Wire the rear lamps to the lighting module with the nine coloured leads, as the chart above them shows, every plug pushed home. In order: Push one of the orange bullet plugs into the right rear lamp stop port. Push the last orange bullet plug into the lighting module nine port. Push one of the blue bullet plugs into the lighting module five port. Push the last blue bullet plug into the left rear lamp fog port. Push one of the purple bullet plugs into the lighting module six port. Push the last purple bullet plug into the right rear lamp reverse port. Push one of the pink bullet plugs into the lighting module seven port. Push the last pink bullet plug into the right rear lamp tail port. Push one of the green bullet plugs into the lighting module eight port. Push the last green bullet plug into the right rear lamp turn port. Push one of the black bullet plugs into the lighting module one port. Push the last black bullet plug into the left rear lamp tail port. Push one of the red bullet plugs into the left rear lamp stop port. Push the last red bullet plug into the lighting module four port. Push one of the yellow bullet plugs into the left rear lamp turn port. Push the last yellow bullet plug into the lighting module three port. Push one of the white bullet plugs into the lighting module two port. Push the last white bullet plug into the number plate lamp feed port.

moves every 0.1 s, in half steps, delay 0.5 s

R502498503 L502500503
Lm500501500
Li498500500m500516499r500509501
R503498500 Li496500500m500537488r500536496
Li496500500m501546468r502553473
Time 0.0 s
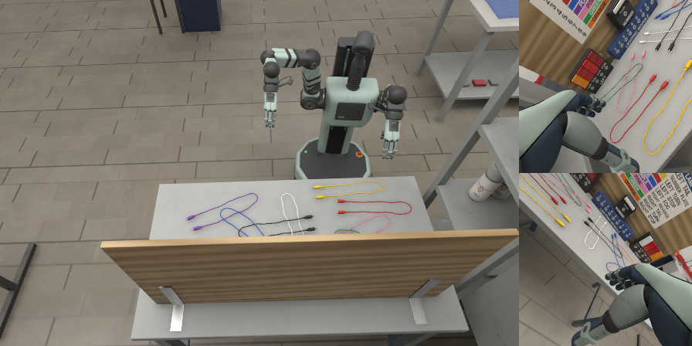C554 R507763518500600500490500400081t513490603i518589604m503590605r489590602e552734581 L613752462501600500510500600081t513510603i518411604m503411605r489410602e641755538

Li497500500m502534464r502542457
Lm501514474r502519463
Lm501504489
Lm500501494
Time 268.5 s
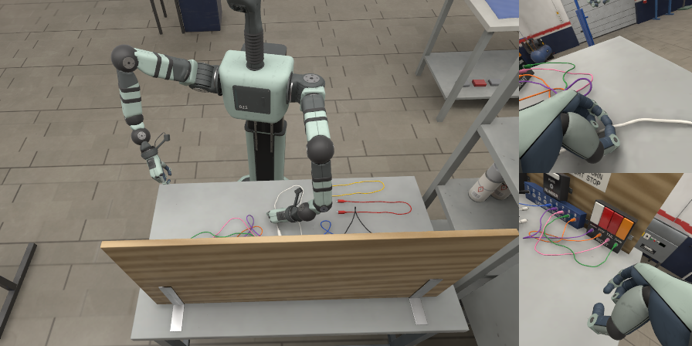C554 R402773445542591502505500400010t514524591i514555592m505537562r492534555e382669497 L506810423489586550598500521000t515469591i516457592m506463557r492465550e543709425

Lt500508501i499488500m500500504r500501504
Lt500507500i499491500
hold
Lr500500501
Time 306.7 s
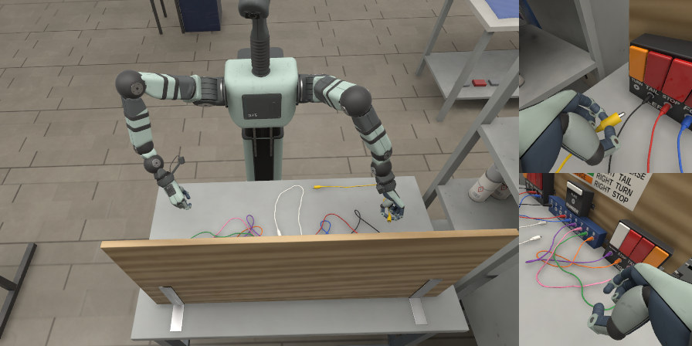C554 R425773417541591511527500404010t514524591i514555592m505537562r492534555e393669463 L612778391475582448403482519001t515470589i516451591m505462553r491464547e567676438

L516556464500494500500
L505534479500498500500
L501514494t502484491i503516490
L500502503t502488494i502512493m500500499
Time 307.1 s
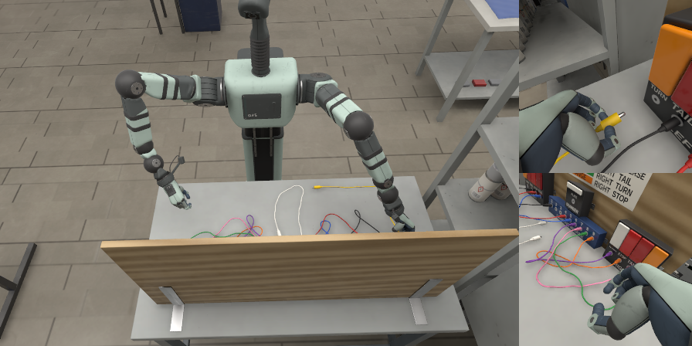C554 R425773417541591511527500404010t514523591i514555592m505537562r492534555e393669463 L623793379484581443402479497001t515470589i516451591m505462553r491464547e571691433

Lt501493497i501508496m500499499
hold
hold
L500498486502502499500
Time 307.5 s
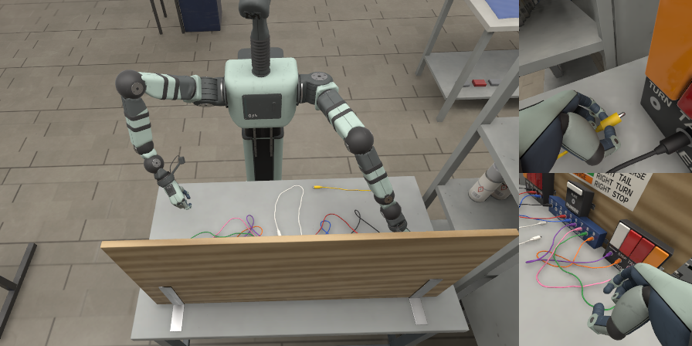C554 R425773417541591511527500404010t514524591i514555592m505537562r492534555e393669463 L626803371486581443403479493001t515470589i516451591m505462553r491464547e574707432

L500496468504504499500
L499494460506506501500
L501494463506504501500
L499496471
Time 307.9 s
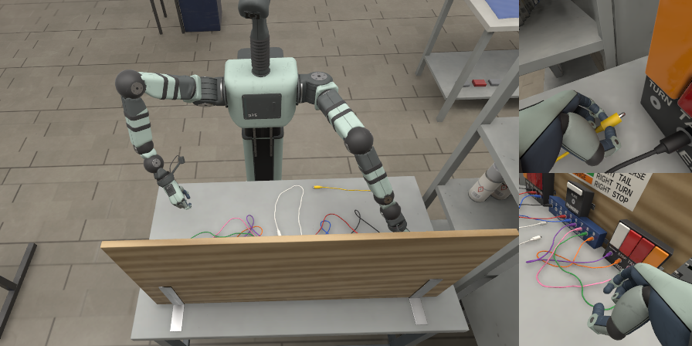C554 R425773417541591511527500404010t514524591i514555592m505537562r492534555e393669463 L626803372486581442403479493003t515471590i515450591m505462552r491464547e574707432

L501498480
L501498487
L501498492
L499498496
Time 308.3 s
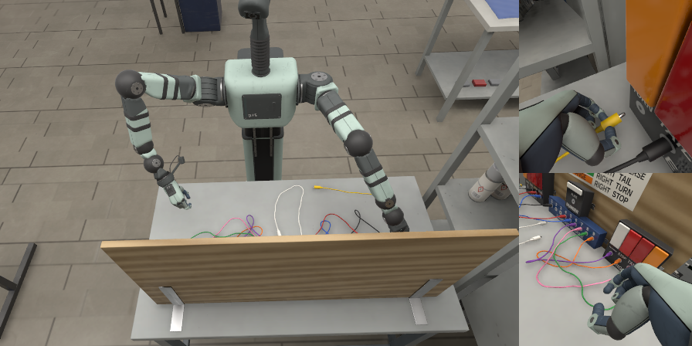C554 R425773417541591511527500404010t514523591i514555592m505537562r492534555e393669463 L626802365485582445402479495003t515471590i515450591m505461552r491464547e574710432

hold
hold
hold
L498494497497498500500
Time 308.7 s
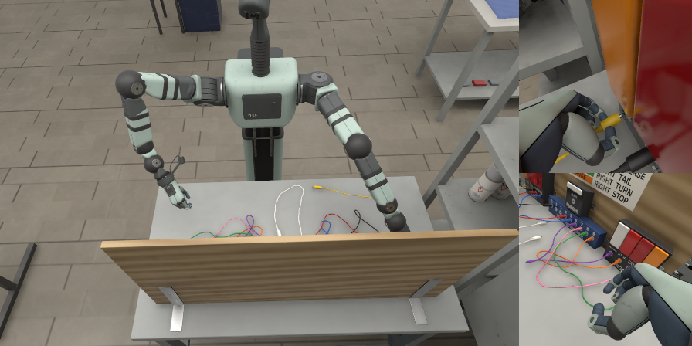C554 R425773417541591511527500404010t514524591i514555592m505537562r492534555e393669463 L626802360485583446402479495003t515471590i515450591m505461552r491464547e575715432

L496490491496496501500t502491496i502509495m500501501
L496490488493496500500t503489495i502511494
L497490485492496499500t503487494i502512493
L495492482492496499500t503485492i503515491
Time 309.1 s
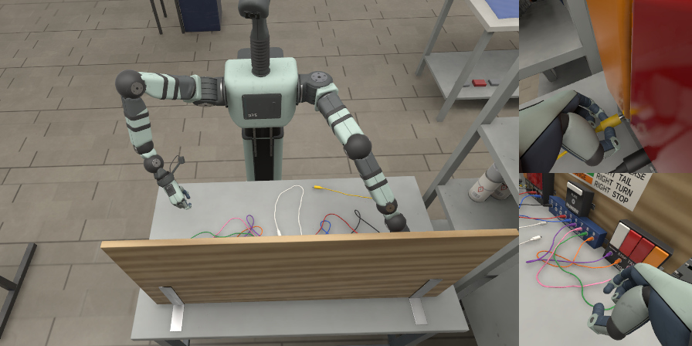C554 R425773417541591511527500404010t514524591i514555592m505537562r492534555e393669463 L626802360485583446402479495003t514471590i515450591m505461552r491464547e575715432

L492492479492498499500t504483491i502516489
L491492477493500500500t505482490i500518488
L491492477494500499500
hold
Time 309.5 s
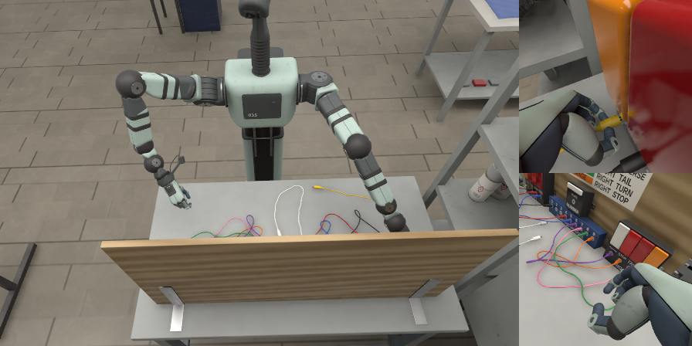C554 R425773417541591511527500404010t514524591i514555592m505537562r492534555e393669463 L626801359486581443403479493002t513471589i515450591m505462553r491464547e575715432

hold
hold
hold
L495496493
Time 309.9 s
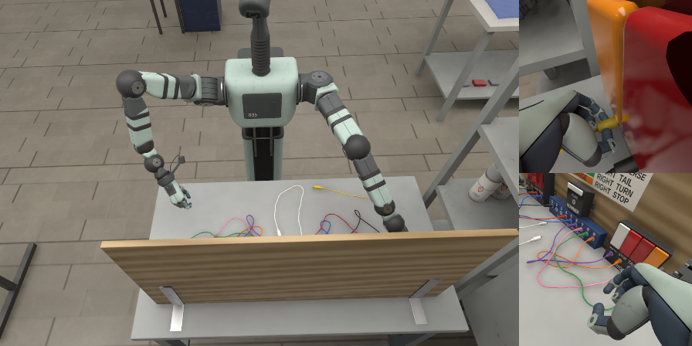C554 R425773417541591511527500404010t514524591i514555592m505537562r492534555e393669462 L626801357488579440403479491001t510470589i515451591m505462553r491464547e574717432

L500498500t506488494i503513492m500500502r500501502
L502500503t505498499i501503498m500501506r501502505
L503498508t504505501i500495500m500501507
L499480520t504506502i499494501m500500503r501502506
Re500500497 L496462539500502500500t503506501i499494500m500500503r500500507e488434494
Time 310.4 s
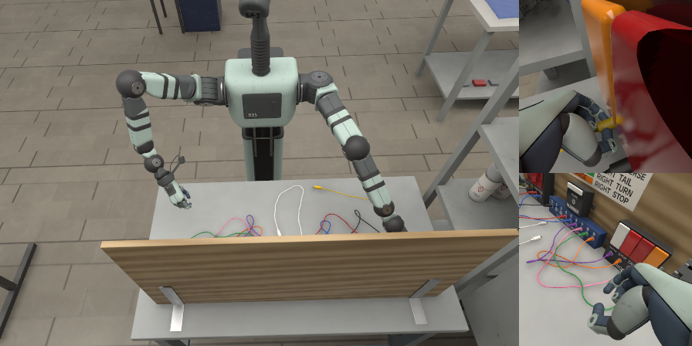C554 R425773417541591511527500404010t514524591i514555592m505537562r492534555e393669462 L626801357489579440403479491001t510470589i515450591m505462553r491464546e574717432

L482448564500512500500t500503500i499497500m500500504e479406495
L469446588502522499500i500499500r500499502e481396504
L449458604502536496500t499499500i500501500m500500502r500500499
L430480613501548494500
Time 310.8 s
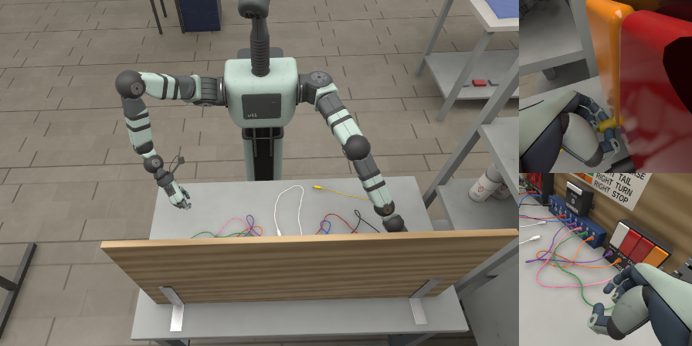C554 R425774416541591511527500404010t514523591i514555592m505537562r492534555e393669463 L626800358488578439403479492007t514474590i515447591m505464559r492466552e574714432

L419498615501558492500
L417506615501564492500
L417508612500564493500e511506502
L422506608498564494500
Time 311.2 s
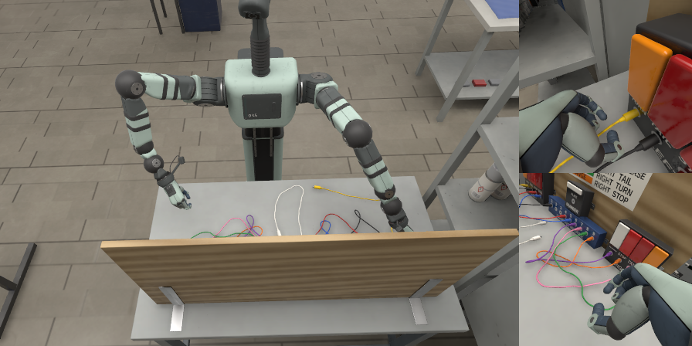C554 R425773417541591511527500404010t514524591i514555592m505537562r492534555e393669463 L622791371483579441402480502011t514477590i514444591m505464563r492466556e571698432

L424506604497562492500
L426506600496562491500
L428506599494562492500e592536533
L427506602493566493500e618522561
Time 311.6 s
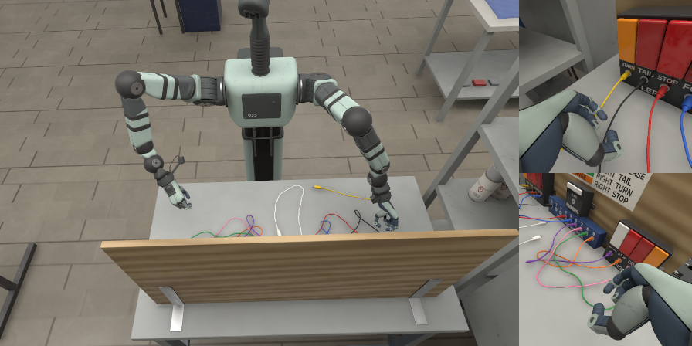C554 R425773417541591511527500404010t514524591i514555592m505537562r492534555e393669462 L603790398464581455412486546010t514476590i514444591m505464563r492466555e570687434

L425506606491568494500e626512583
L423508610491568494500e614518596
L422516611492562496500e600524601
L424536597493546497500e581552592
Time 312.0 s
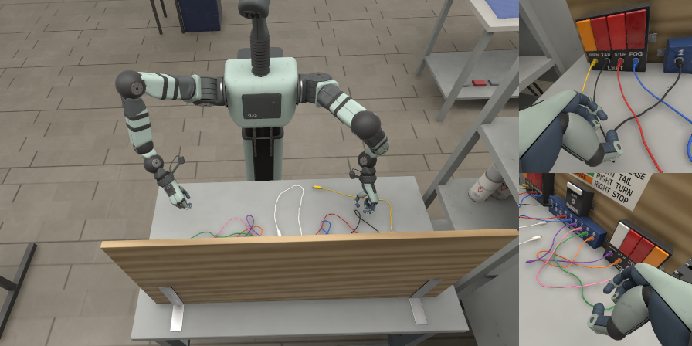C554 R425773417541591511527500404010t514524591i514555592m505537562r492534555e393669463 L587792419454584472439492579010t514476590i514444591m505464563r492466555e582694437

L432550574496528501500e558576572
L445552551
L459542531500504500500
L477524516
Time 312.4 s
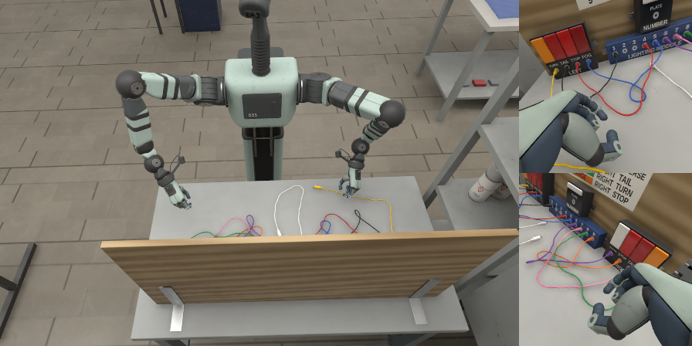C554 R425773417541591511527500404010t514524591i514555592m505537562r492534555e393669462 L572794442449586490479498598010t514476590i514444591m505464563r492466555e606698456

hold
hold
L500500503
hold
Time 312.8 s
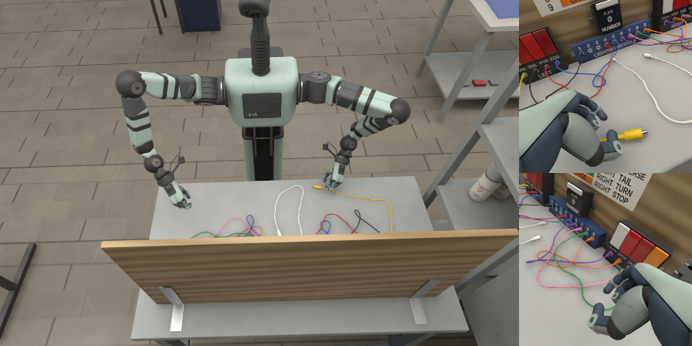C554 R425773417541591511527500404010t514524591i514555592m505537562r492534555e393669462 L560803453448585495491500600010t514476590i514444591m505464563r492466555e614709466

hold
L501500502500502500500t500499500i500501500
L498504501500508500500
L494506499500516500500t500501500
L492508499500520500500t500499500i500501500
L492510499499520498500t501494498i501506498m500500498r500500499
